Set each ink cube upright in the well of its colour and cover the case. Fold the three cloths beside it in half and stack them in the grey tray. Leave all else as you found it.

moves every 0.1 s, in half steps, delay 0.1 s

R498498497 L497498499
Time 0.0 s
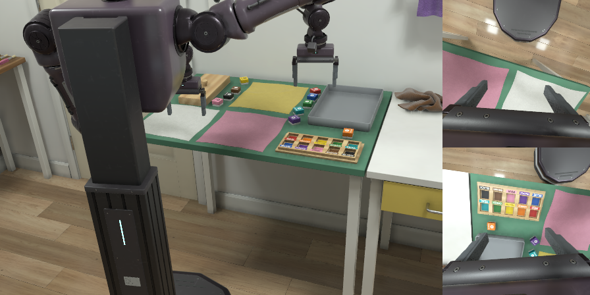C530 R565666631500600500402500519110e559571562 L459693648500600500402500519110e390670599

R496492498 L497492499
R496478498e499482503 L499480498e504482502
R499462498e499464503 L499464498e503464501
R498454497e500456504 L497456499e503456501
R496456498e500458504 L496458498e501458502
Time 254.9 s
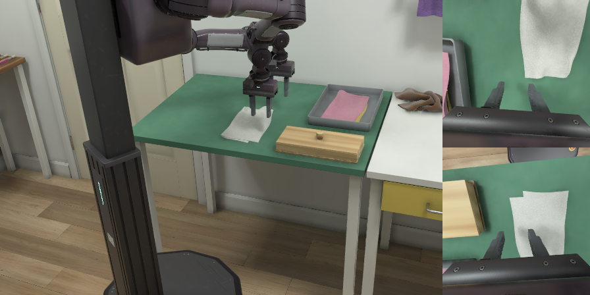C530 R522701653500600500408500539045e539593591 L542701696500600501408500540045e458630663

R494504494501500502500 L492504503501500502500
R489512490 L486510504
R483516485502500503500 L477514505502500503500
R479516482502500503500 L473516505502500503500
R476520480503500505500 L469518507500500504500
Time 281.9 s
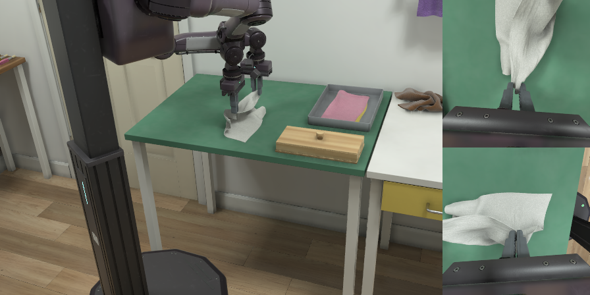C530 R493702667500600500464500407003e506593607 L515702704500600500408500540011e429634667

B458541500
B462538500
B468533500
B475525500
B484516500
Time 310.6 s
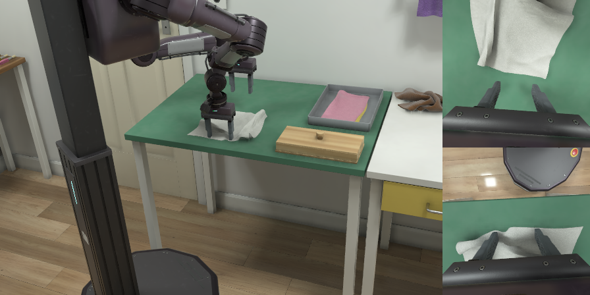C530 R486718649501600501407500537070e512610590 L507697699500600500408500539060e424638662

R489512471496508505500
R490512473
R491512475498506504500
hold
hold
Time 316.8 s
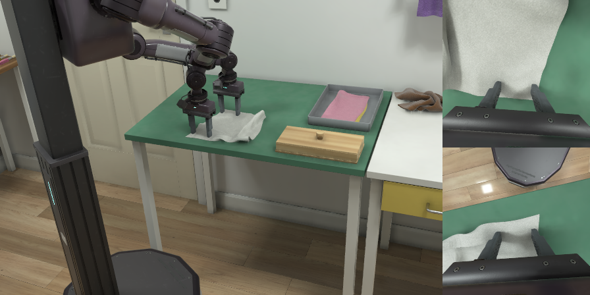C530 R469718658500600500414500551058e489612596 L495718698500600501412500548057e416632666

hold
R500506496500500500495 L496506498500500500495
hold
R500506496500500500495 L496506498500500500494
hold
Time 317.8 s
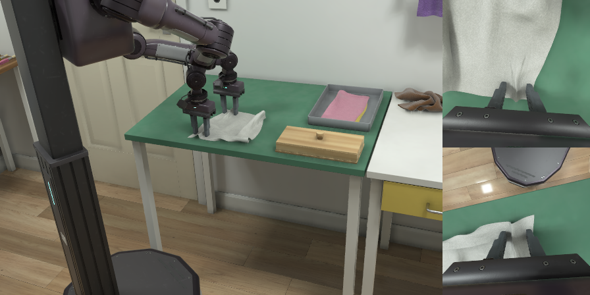C530 R469718658500600500414500551038e490612596 L495718698500600500412500548038e416632666

hold
R498506497500500500495 L496506498500500500495
hold
R501506497500500500495 L496506498498500501494
hold
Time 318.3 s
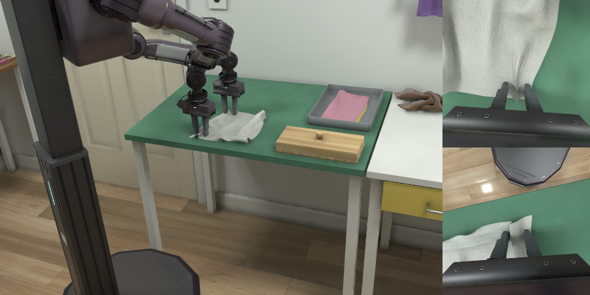C530 R469718658500600501414500550026e490612596 L495718698500600500412500548025e416632666

R501506497500500500494 L496506498500500500495
hold
R500506496500502500495 L494506499499500498495
hold
R500506496500500500494 L494506499500500500495
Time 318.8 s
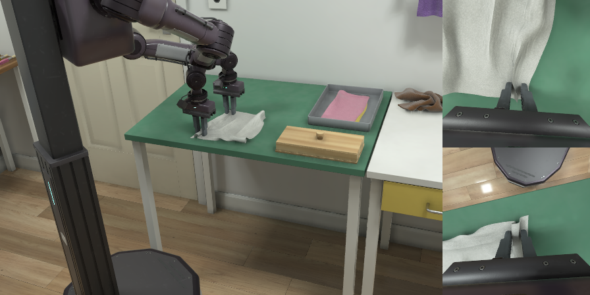C530 R469718658500600501414499551018e490612596 L495718698501600500412500548017e416632666

hold
R501506497497500499493 L498506497498500501493
R501506497497500499493 L498506497498500501493
R501506497500500500494
R501506497500500500494
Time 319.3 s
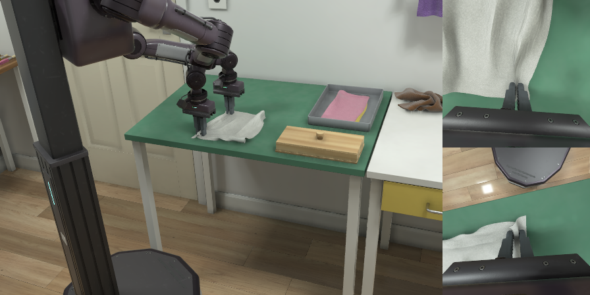C530 R469718658500600500414500550012e489612596 L495718698500600500412500548004e416632666

R500506496500502500494
hold
hold
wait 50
Le500494519
Le501490528
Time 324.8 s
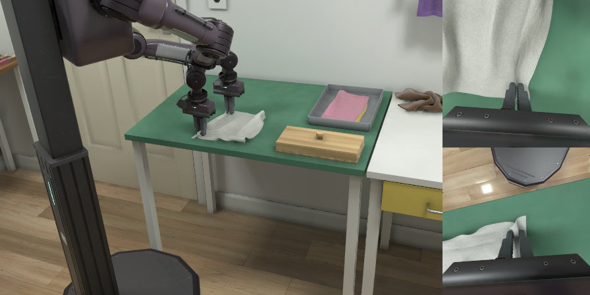C530 R469718658500600500414500551011e489612596 L495718698500600500412500548004e416632666

Le504486528
Le509482530
Le514480529
Le518474529
Le520472528
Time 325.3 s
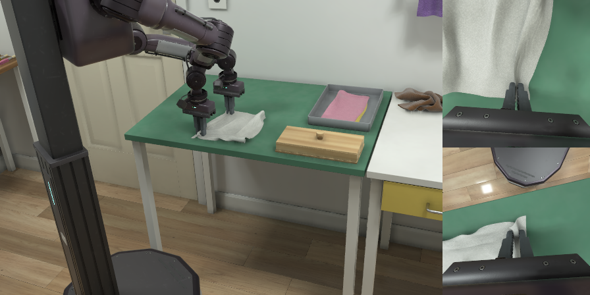C530 R469718658500600500414500551011e489612596 L495718698500600500412500548004e417628675

R502504496 L496504498e520472525
R504498495500498500500 L498496497e514482515
R507488493 L501488497e505492504
R511476491499498498500 L502476496499500498495e499496503
R511468491499496498500 L505466492501498497500e500496504
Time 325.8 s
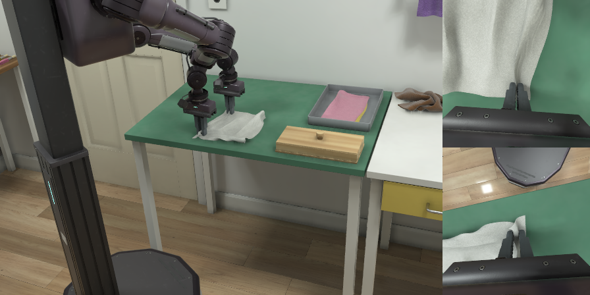C530 R470717657500600500414500550011e491611595 L496717698500600500412500548003e419626678

R515464490499496498500 L509462492501498497500e506494501
R523464488498498497500 L515462490498498497500e511492498
R525464487498498497500 L520464490498498497500e514490496
R526464486497498495500 L522464491498498497500
R526466486497496495500 L521464489498498497500
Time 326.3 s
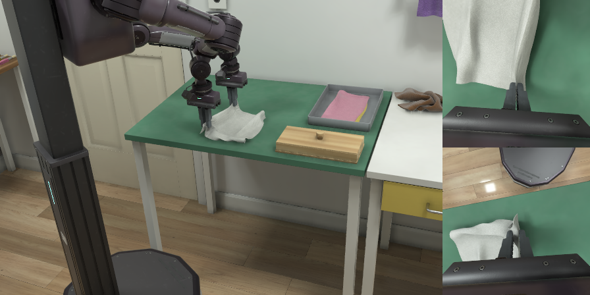C530 R476707654502600498412503548011e497606592 L500707696503600499412503546002e419625678

R528466487 L520462490498498497500
R526464486498498497500e519474493 L520462490497498495500
R526464486499498494500 L521464489497498495500
R526466486497496495500 L521464489500496496500
R525466487498496497500e515470498 L521464489500496496500
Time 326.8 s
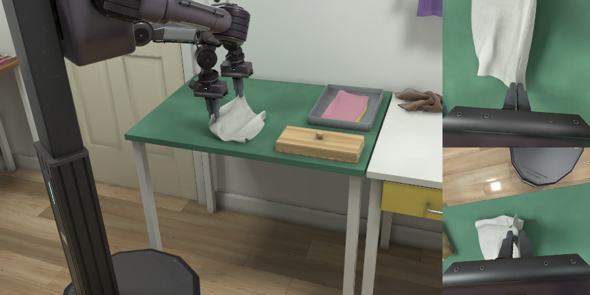C530 R484698651507600497411508545011e502599589 L507698694507600496411508544002e422624676

R526466486498498497500e517458501 L521466489497498495500
R528466485497498495500e515454502 L521466489497498495500
R529468486497498495500e514454503 L521466489497498495500
R529468486497498495500e513454501 L525466487499500494500
R530468484497498495500e510458501 L525466487499500494500
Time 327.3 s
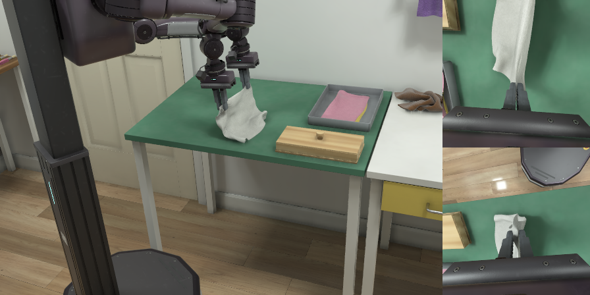C530 R491689648510599495410512543011e506589589 L513689691511599495410512542002e425622675

R530468484497498495500e508466497 L525468487497498495500
R530468484499498494500e509470492 L525468487497498495500
R530470484499498494500e507468496 L525468487499498494500
R531468485497498495500e506462499 L523468488499498494500e522474505
R529468486497498495500e503466501 L525466487497498495500
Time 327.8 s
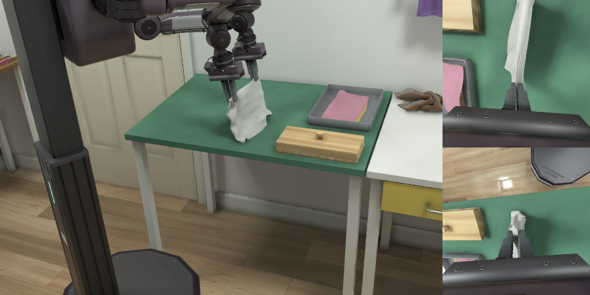C530 R501680644516598493410518541011e509577587 L521680688516598493410518541002e430617674

R529468486496498493500 L523468488497498495500
R530468484 L525466487499500494500
R530470484499498494500e504472491 L523468488499500494500e513484499
R529468486499498494500e501460497 L523468488497498495500e519480497
R526470489497500495500e501468497 L520470487497498495500e518478498
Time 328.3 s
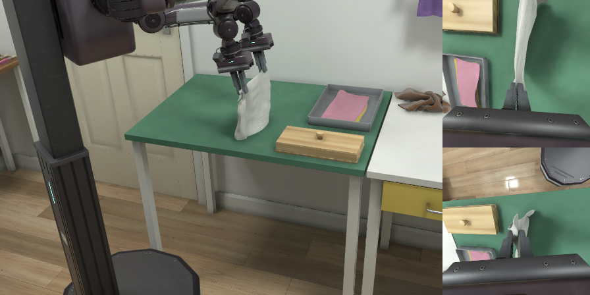C530 R509673640521597491411523539011e511570584 L528672685521597491411523539002e433613673

R521476489498500497500e501482494 L518474491
R512486493 L507486496
R501496497499500498500 L499494498501500497500
hold
L494498499
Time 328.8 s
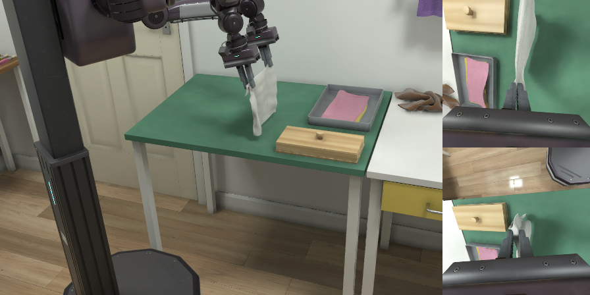C530 R514668638523597490411526538011e511565583 L533668684524597490411526538002e436610673

R497498499
hold
L494496499
hold
L493498500
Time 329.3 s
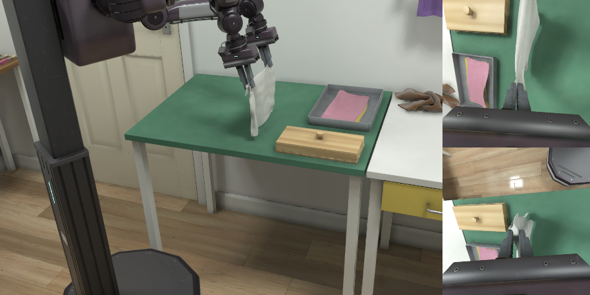C530 R514668638524597489411526538011e511565583 L533668684524597490411526538002e435611673

hold
hold
hold
hold
hold
